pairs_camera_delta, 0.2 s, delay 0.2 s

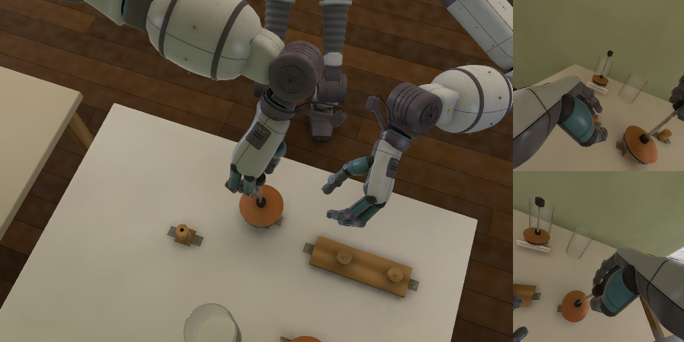R 6 11 1045, 3 39 92, -71 66 -26, 31, tips 21 32 153, 33 84 155, 9 84 154. L 163 63 1123, -71 41 57, -18 -89 41, 36, tips 21 -29 153, 30 -86 154, 6 -86 154. Base. Camera 2011, -4 -40 -92

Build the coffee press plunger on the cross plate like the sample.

R: position x=-2 y=+0 z=+1 rotation rx=-2.0 ry=-17.3 rz=-41.6 grip=-3 thumb thumb_x=+0 thumb_y=+3 thumb_z=+0 index index_x=+0 index_y=-2 index_z=+0 middle middle_x=+0 middle_y=-3 middle_z=+0 | L: position x=-1 y=+1 z=+0 rotation rx=+0.0 ry=+0.0 rz=+0.0 thumb thumb_x=+0 thumb_y=-1 thumb_z=+0 index index_x=+0 index_y=+0 index_z=+0 middle middle_x=+0 middle_y=+0 middle_z=+0 | base forward=+0 left=+0 turn_left=+0.0
